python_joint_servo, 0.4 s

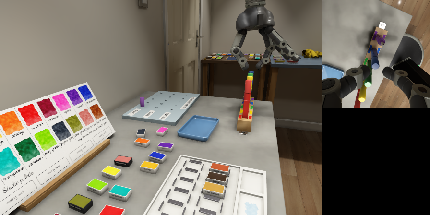R joints -67 23 -50 135 17 42 108, 394 121 180, -4 -4 -100, -54 -84 5, 23, tips 0 -24 176, 30 124 157, 0 22 178, -30 125 157. Torso joints 829. Base. Camera -135 738 302, 84 -42 -34, -46 -89 -4
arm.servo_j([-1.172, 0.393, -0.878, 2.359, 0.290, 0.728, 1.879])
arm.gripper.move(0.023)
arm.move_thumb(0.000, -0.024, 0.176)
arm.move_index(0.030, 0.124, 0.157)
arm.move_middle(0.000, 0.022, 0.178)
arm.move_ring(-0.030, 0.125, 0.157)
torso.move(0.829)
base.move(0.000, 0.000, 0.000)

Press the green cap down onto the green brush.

arm.servo_j([-1.288, 0.371, -0.897, 2.385, 0.274, 0.715, 1.990])
arm.gripper.move(0.008)
arm.move_thumb(0.000, -0.017, 0.176)
arm.move_middle(0.000, 0.014, 0.178)
